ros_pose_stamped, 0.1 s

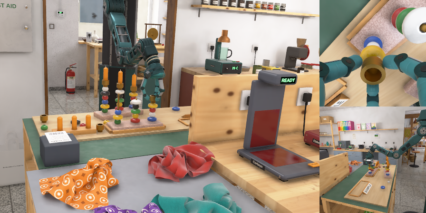R 548 301 155, 0 1 -100, -68 -73 -1, 34, tips 0 -26 153, 22 13 152, -21 12 153. Base. Camera 2102 447 525, -96 -7 -26, -9 99 6
pose: {position: {x: 0.5477, y: 0.3014, z: 0.1553}, orientation: {x: -0.931, y: 0.364, z: 0.000, w: 0.003}}
gripper: {position: 0.0338}
thumb: {thumb_x: 0.0000, thumb_y: -0.0257, thumb_z: 0.1526}
index: {index_x: 0.0217, index_y: 0.0125, index_z: 0.1522}
middle: {middle_x: -0.0215, middle_y: 0.0124, middle_z: 0.1528}
base: {forward: 0.0000, left: 0.0000, turn_left: 0.000}

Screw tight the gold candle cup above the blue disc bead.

pose: {position: {x: 0.5472, y: 0.3006, z: 0.1552}, orientation: {x: -0.980, y: 0.198, z: 0.002, w: -0.001}}
gripper: {position: 0.0371}
thumb: {thumb_x: 0.0000, thumb_y: -0.0269, thumb_z: 0.1526}
index: {index_x: 0.0226, index_y: 0.0129, index_z: 0.1517}
middle: {middle_x: -0.0236, middle_y: 0.0135, middle_z: 0.1525}
base: {forward: 0.0000, left: 0.0000, turn_left: 0.001}
